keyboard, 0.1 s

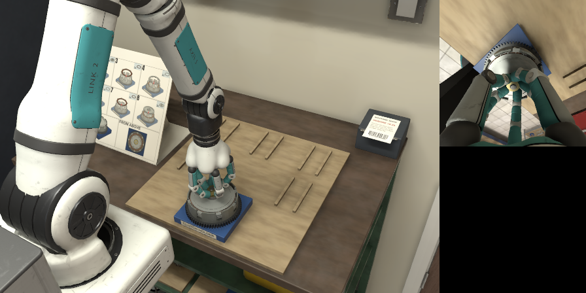R -61 748 772, 0 100 0, 82 0 -57, 19, tips 0 -15 145, 13 -12 145, 17 9 145, -2 19 145, -17 0 144. Base. Camera 845, -3 63 78, 100 5 0

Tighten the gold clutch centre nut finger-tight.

> a1 e9 x13
